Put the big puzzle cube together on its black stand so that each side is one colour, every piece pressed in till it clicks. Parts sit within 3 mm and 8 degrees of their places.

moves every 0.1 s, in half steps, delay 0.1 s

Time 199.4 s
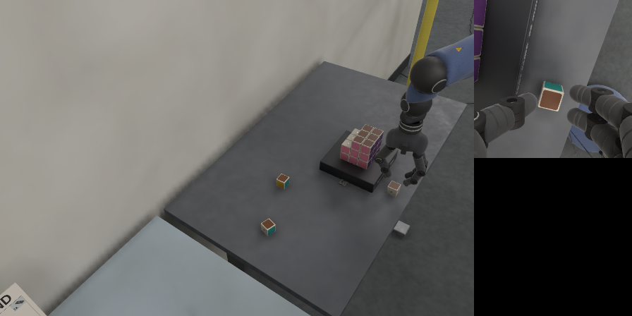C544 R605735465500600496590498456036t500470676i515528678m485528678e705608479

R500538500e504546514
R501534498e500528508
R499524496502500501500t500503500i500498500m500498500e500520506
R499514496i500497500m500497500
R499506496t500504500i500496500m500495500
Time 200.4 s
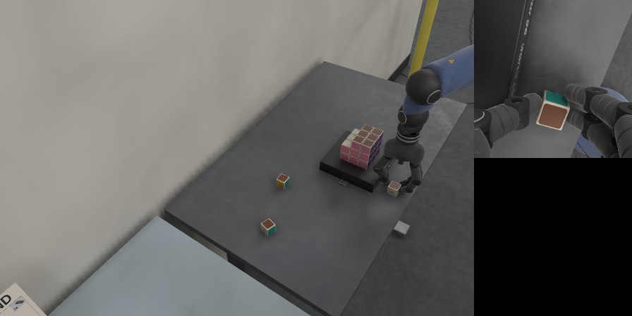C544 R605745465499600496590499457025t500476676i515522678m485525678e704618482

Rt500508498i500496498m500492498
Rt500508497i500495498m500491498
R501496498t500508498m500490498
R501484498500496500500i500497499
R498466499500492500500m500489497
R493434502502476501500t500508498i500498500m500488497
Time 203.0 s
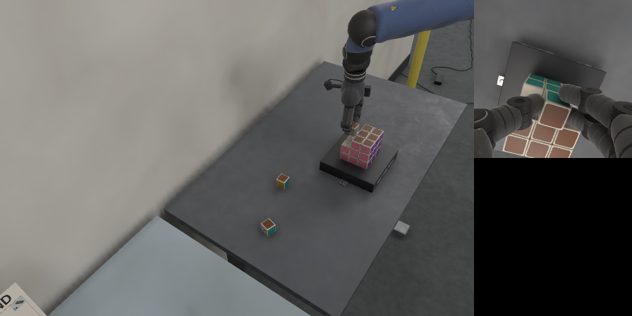C544 R573714502503600501540498592019t500479676i515515676m485525679e672593476

R505520489
R504514493
R504506495
R501500496498500499500t500505498m500491497
Rt500502499m500497499
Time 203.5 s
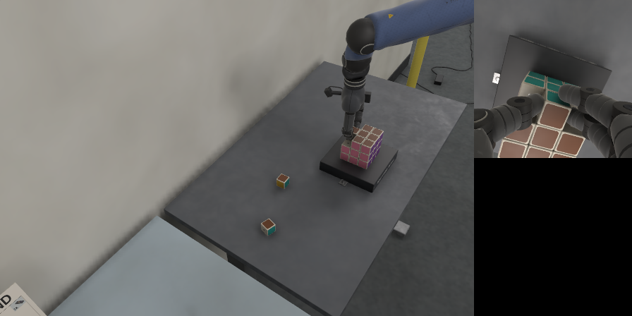C544 R574718501505600502538496592019t500479676i515515676m485525679e671595477

R501500498t500499500i500501500m500501500
Rt500498500i500502500m500502500
Rt500497500i500504500m500503500
Rt500496500i500505500m500504500
Rt500492500i500510501m500504500
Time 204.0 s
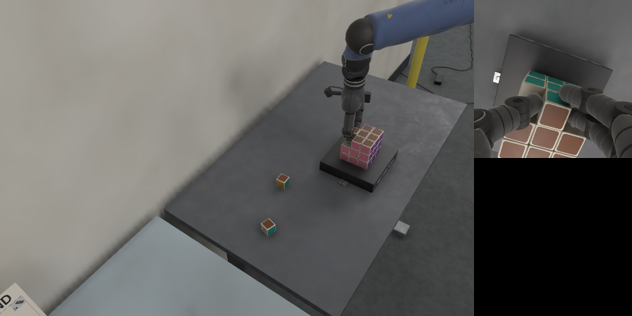C544 R574719501505600501538497592025t500476676i515518676m485528679e670595477

Rt500494501i500509502m500501500
Rt500497500i500508501
Rt500499500i500504501
hold
R499494496m500499499
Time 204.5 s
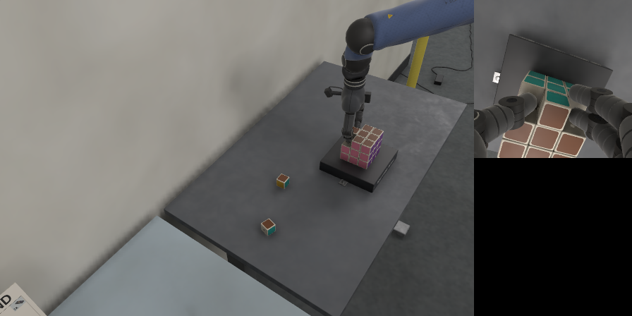C544 R574719501505600501538497592037t500469676i515528677m485530679e671595477

R499490496i500501500
R499480498
R501470498
R501466498
R505468504
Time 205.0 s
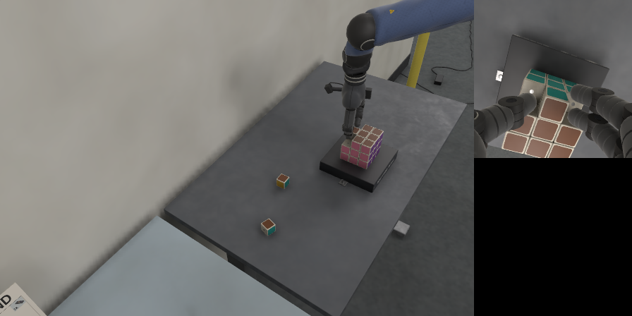C544 R574714501505600501538497593037t500469676i515529678m485529678e671593476

R521480527e511492497
R534492546
R525500535
R509504511
R501508496
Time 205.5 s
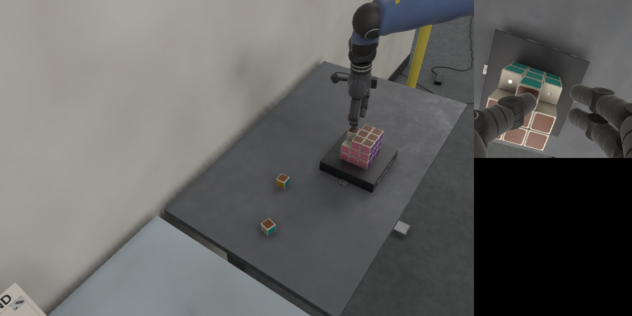C544 R580712509505600500538498592038t500469676i515529678m485529678e675592475

R500514494
R502514494
R503518497
R505518497t500497502
hold
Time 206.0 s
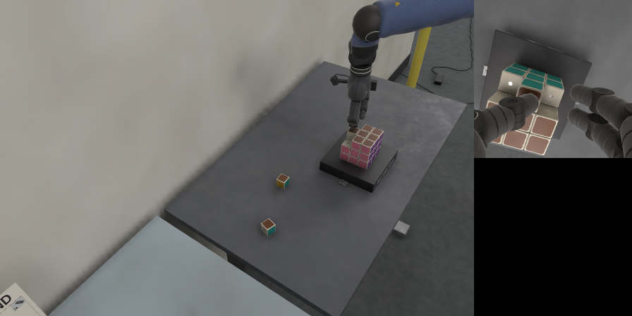C544 R579713508504600500538498592035t500472675i515529678m485529678e675593476

Rt500496503
Rt500495503
Rt500490503i500504500m500504500
R505508497t500489503
R502496494t500488503
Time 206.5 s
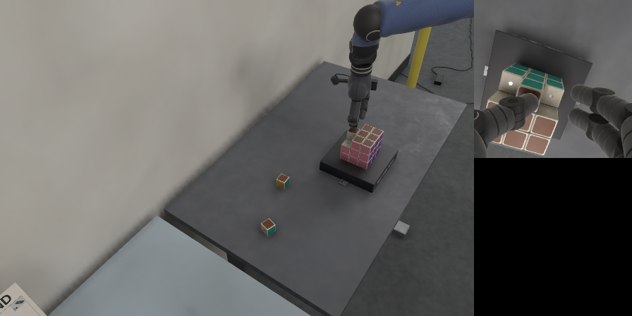C544 R580713508504600499538499592039t500470676i515532678m485532678e676593476

R489480482503502497500t500489503
R471464464502504499500t500490502
R448458445501508502500t500500499
R430468427498514506500t500505498e462490495
R422488418496516505500
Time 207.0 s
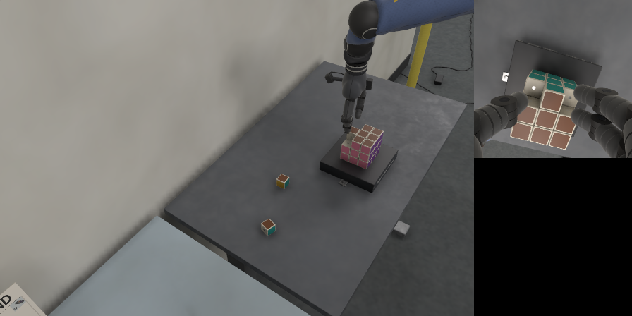C544 R571707500503600500543499590050t500460678i515533678m485533678e673590475

R420504418496518507500t500504499
R418516419496518507500
R420522419495518509500
R420530418493518508500e447530509
R422534418493518508500
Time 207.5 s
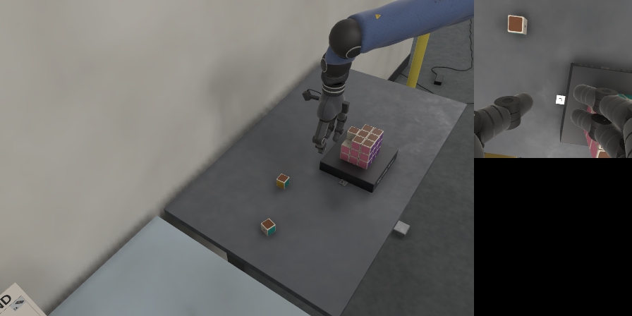C544 R547712476496600496559506581045t500465676i515533678m485533678e656594475

R422536420493516508500
R422540420493516508500
R425542423494518507500
R423544423493518508500e438544504
R423542423493518508500
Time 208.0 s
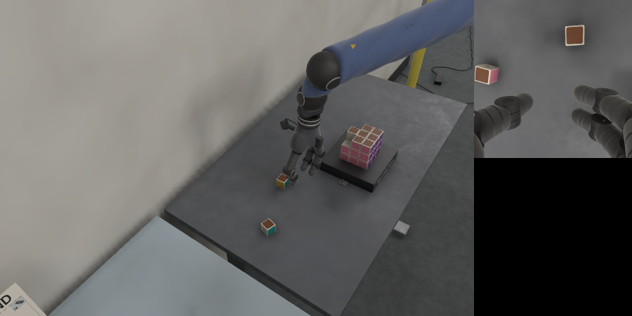C544 R528722456490599492570512571045t500465676i515533678m485533678e642602477

R423540423493518508500
R423536423494516507500
R426532426494516507500
R443522441496512507500
R462512461498506506500e469518493
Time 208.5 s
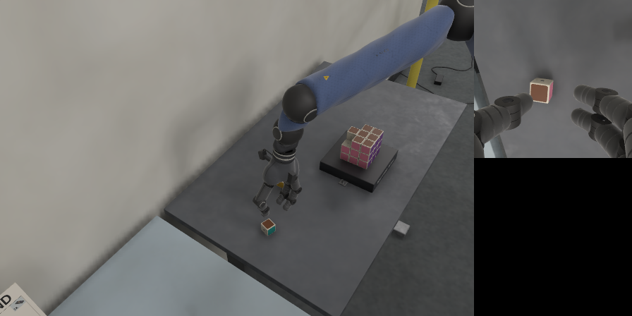C544 R507732436484598488579520558045t500465676i515533678m485533678e623613475

R481504480
R494500492499502502500
R501498498
hold
hold
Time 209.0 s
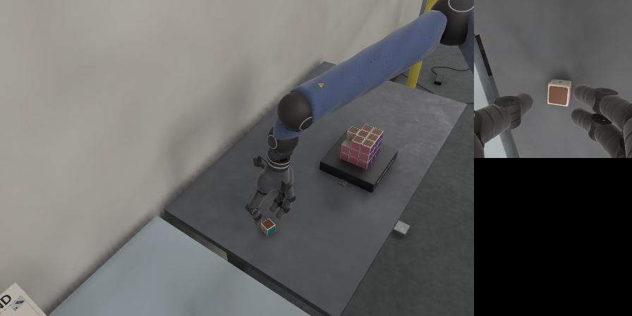C544 R504734432482598488580522556045t500465676i515533678m485533678e618615474

hold
R501514496
R504532495
R502538494
R499534496t500503500i500497500m500497500
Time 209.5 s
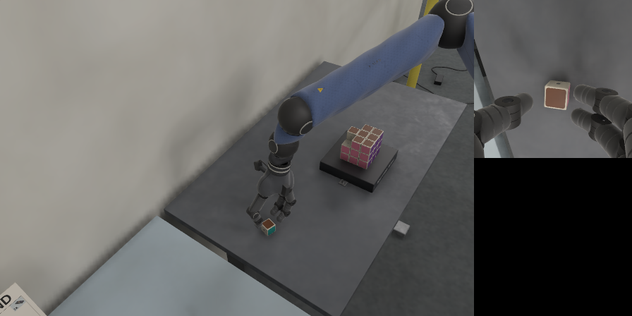C544 R504738432482598488580522556045t500465676i515533678m485533678e618617474

R499526498500502500500t500502500i500499500m500498500
R501514498t500503500i500498500m500497500
R501506496500500500500t500510500i500490500m500491500
R501502496t500502500i500499500m500499500
R501500498t500502500i500499500m500498500
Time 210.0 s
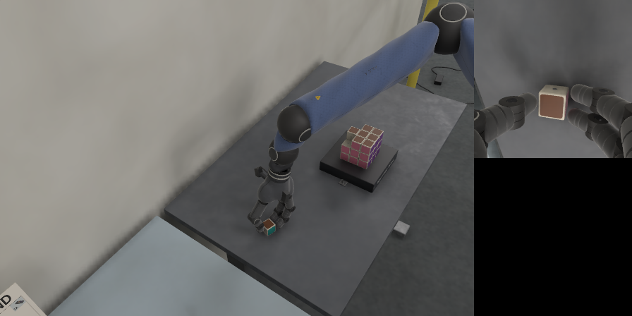C544 R504744432482598488580522556033t500472676i515527678m485527678e617622475

R501500498i500496500
Ri500496500m500500501
Ri500496500m500501500
Rt500501500i500500499m500499500
Rt500504499i500498499m500497499
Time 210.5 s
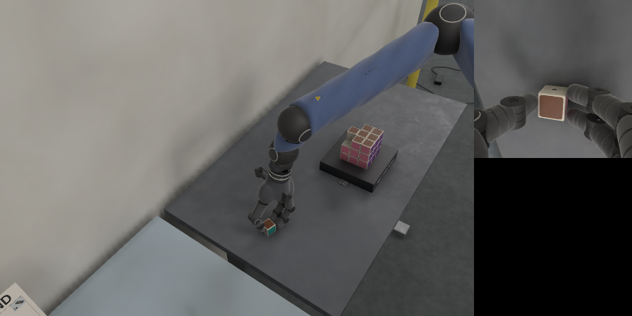C544 R504744432482598488580522556033t500471676i515525678m485528678e617622475

Rt500507498i500496499m500494499
Rt500508498i500495499
Ri500494499m500494499
hold
Ri500493498m500494498
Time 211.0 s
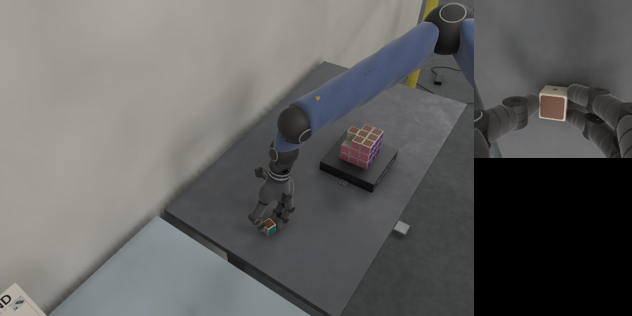C544 R504744432482598488580522556029t500474676i515525678m485526678e617622475

R501498498
hold
hold
R506488502501502498500
R512478510499510498500
R528468525498528493500
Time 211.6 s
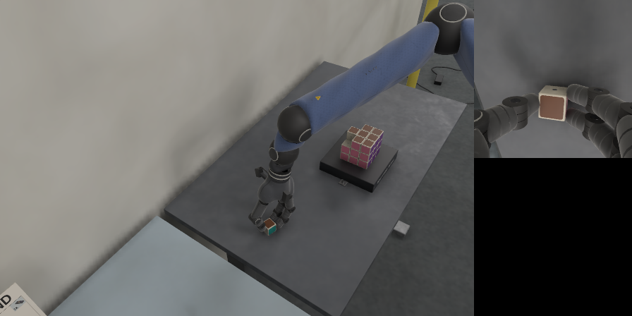C544 R505743433483598488581521554029t500474676i515524678m485525678e618621475

R544464540497548489500
R554460550496566486500e544488513
R559462553496578484500e545486511
R559462553499582483500
R559462555499582483500
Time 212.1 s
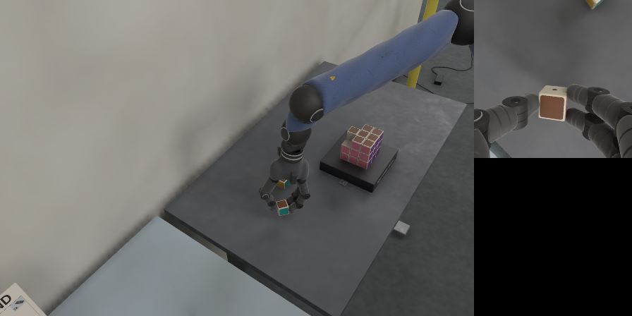C544 R517735444487599492599514509029t500474676i515524678m485525678e629618478

R559460555500584485500e535474502
R559462555502584486500e531452493
R559460555504584487500e530448490
R561462554506582487500e529448488
R559464553507582490500e529450486
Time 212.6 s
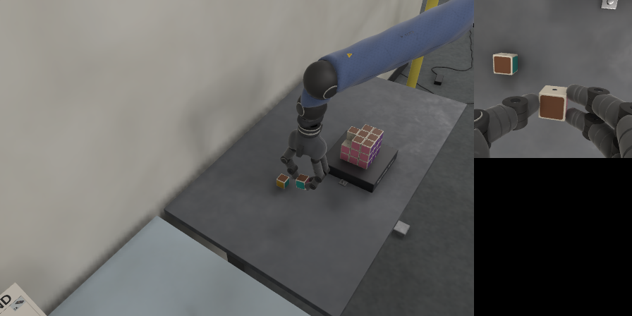C544 R533725460495600499576503435029t500474676i515524678m485525678e640608479

R559464555507582492500e530450484
R560466556509582492500e530464490
R562468556512584493500e527460487
R562474556512584493500e526466489
R563476554514582496500e529478494
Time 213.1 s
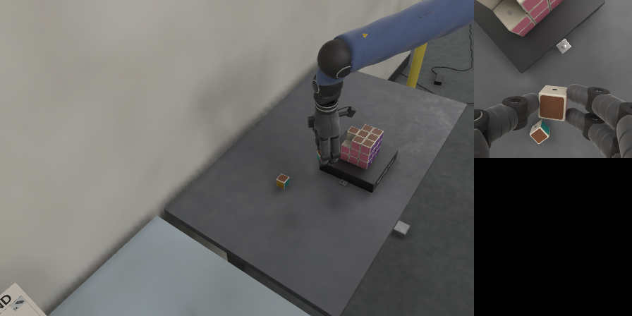C544 R552715478505600507500507400029t500474676i515524678m485525678e652593475

R565482555516578496500e526474489
R563486554515572498500e526480491
R550492542511554499500e523496501
R535496529509532498500
R517498513504514499500
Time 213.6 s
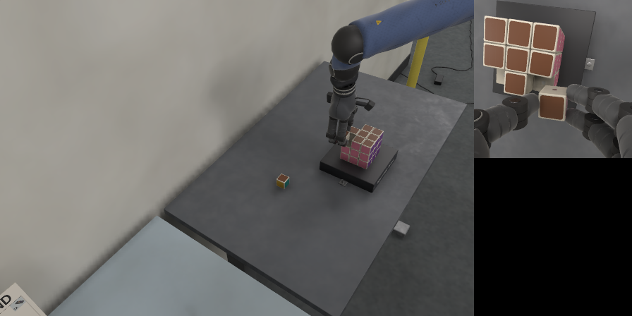C544 R567712491512599512444516419029t500474676i515524678m485525678e659590473

R504498501502504499500
hold
hold
hold
R505500497501500502500
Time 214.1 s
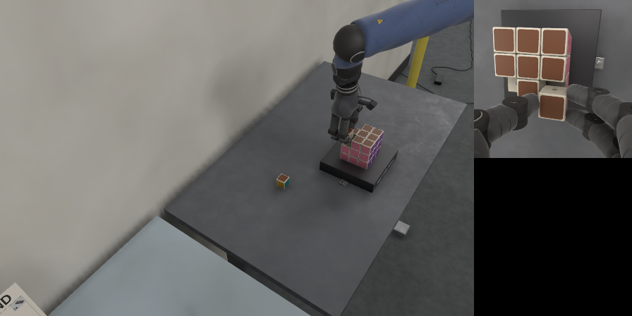C544 R569712494513598514439519423028t500474676i515524678m485525678e660590474

R509504497503500503500
R511506497
R509506498i500495499m500495499
R504504499
R502500499t500504499i500496499m500497499
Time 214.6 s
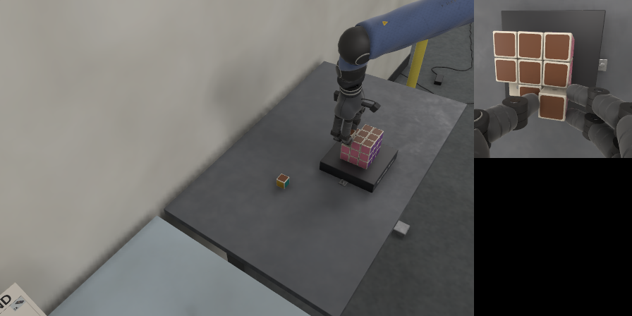C544 R572714494512598515438519424029t500474676i515524678m485525678e663591474

R504498499t500501500i500498500m500498500
Rt500499500i500501500m500501500
R502498499502500499500t500497500i500502500m500501500
R501498498506500495500m500501499
R499502496511500491500
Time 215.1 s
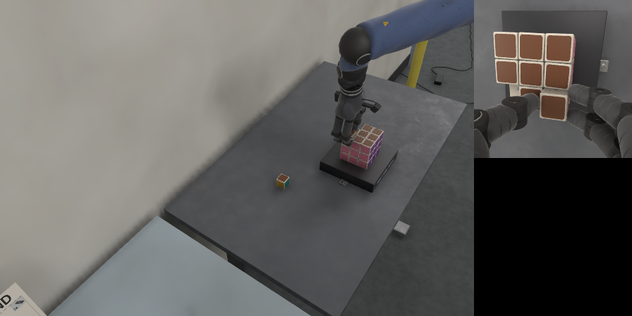C544 R572714494512598515439519424032t500473676i515527678m485528678e663591475

R496506493519500485500e428472476
R497510491522500482500i500499499e405458461
R497506491524500482500e407468462
R498504493519500487500m500499500
R499502496511500491500i500499500
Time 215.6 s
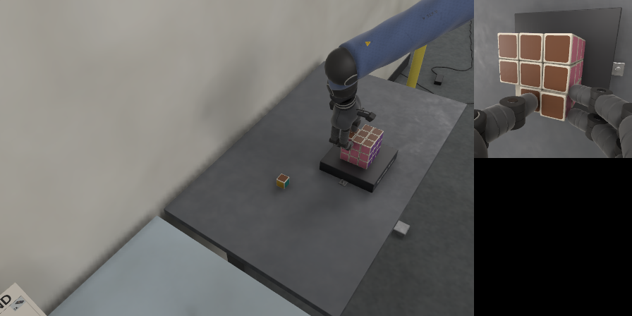C544 R572716493524592531442539428035t500471676i515527677m485529678e645583467

R500500494
R497498491t500498500i500502500m500501500
R491490487492500506500m500502500
R484482483483500514500
R476484474486500511500t500499500i500502500
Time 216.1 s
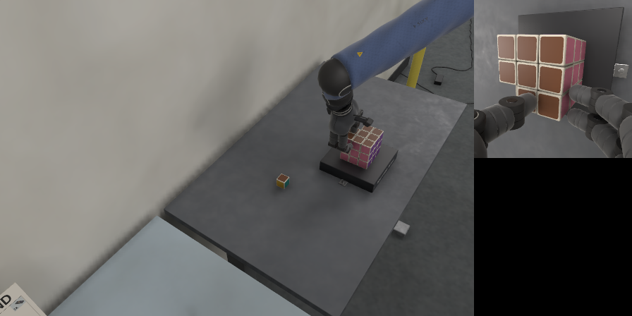C544 R571717492527591533443542429037t500470676i515528677m485529678e641583466

R470492468494500505500
R474500475t500499500
R491504489
R501510498
R504514499e494508505
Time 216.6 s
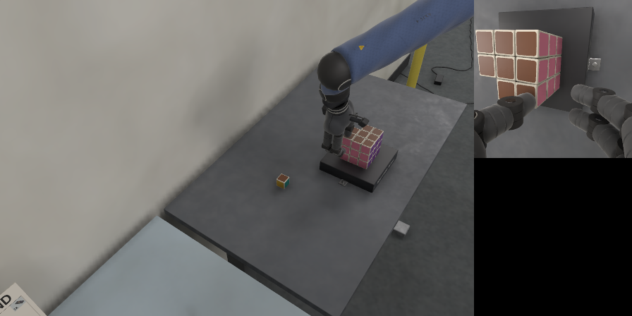C544 R565716486522594527441535427039t500468676i515530677m485530678e642584467

R505514497i500500501
R505520497
Rt500500501
hold
Rt500501502
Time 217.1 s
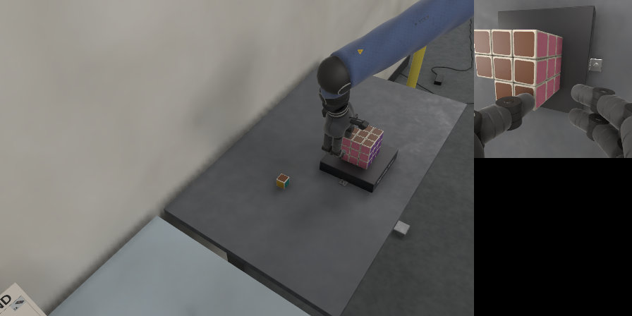C544 R565717486522593529442537427040t500468675i515530678m485530678e640584466

hold
Rt500498503i500503500m500503501
R504506499t500497502
R500496500t500496502
R478482496m500501500
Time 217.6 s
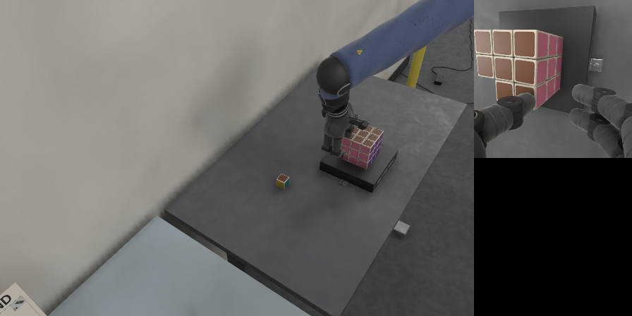C544 R565717486523593529442537427042t500468677i515532678m485532678e640583466

R448470486494500505500t500496501
R413482476492500506500t500500499e445508488
R390506471492500506500e421524487
R381532473492498506500e409544491
R385550474494498507500e411556496
